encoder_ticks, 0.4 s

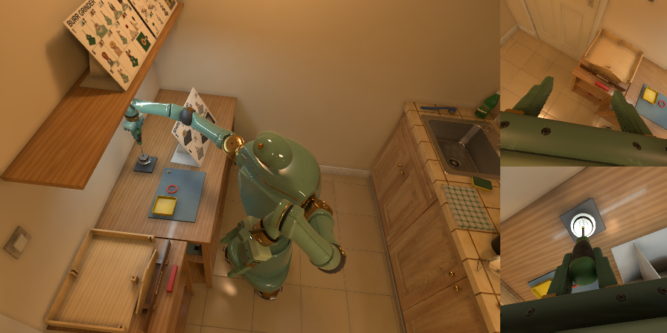R joints 74 89 -47 52 -147 129 -20, 319 -749 1023, 1 0 -100, -90 -43 -1, 29. L joints 137 34 -65 69 -128 127 -31, 532 205 1417, 57 -34 -75, -51 -86 0, 85. Torso joints 286. Camera 761 433 2195, -49 -41 -77, -71 70 7
2885,3059,1515,2641,376,3514,1825,29,3604,2436,1311,2835,590,3494,1695,85,286

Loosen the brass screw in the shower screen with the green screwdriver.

2895,3046,1515,2619,357,3516,1178,0,3604,2434,1311,2832,590,3494,1695,85,286
